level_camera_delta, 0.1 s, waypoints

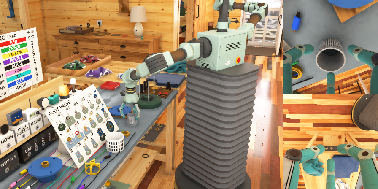R 659 431 2401, 0 100 0, -78 0 -62, 30, tips 0 -23 146, 20 12 147, -20 12 147. L -70 763 1618, 1 100 0, 33 0 94, 76, tips 0 46 146, 40 -23 146, -40 -23 146. Base. Camera 1601, 0 36 93, 100 1 0

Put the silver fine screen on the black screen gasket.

R501500500500500500499t500499501i500500500m500500500 L500503500500499500499t500499500i499500500m500499500 B500500500
